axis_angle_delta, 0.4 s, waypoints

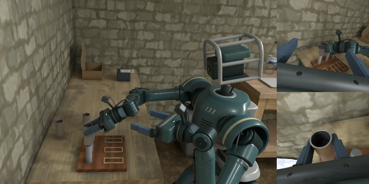R 631 -36 188, 87 -7 -48, -8 -100 -1, 40. L 449 197 357, 68 -73 -7, -73 -68 -3, 110. Base. Camera 664 903 780, -23 -89 -40, -97 23 6

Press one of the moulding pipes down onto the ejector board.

right position: -0.3 0.0 -5.0; rotation: -0.12 -0.99 0.03 1.3; gripper: 3.1
left position: 0.0 0.0 0.0
base: 0.0 0.0 0.0
